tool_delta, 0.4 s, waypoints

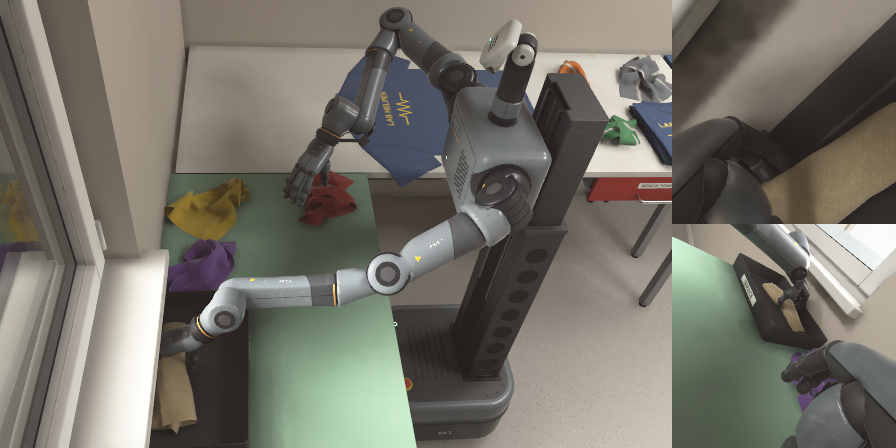R 29 1209 1290, -8 99 -12, -59 -14 -79, 96, tips 17 -13 122, 29 106 123, 6 107 124, -18 107 121. L -268 1319 810, -12 98 -16, 98 14 15, 71, tips 17 -2 124, 27 -89 125, 6 -90 124, -16 -89 121. Base. Camera 2133, 6 72 70, 100 -8 0

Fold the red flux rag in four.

R500500500t500500501i500500500m500500500r500500500 L495508468518506500498t500498500i500500500m500501500r500500500 B500500500
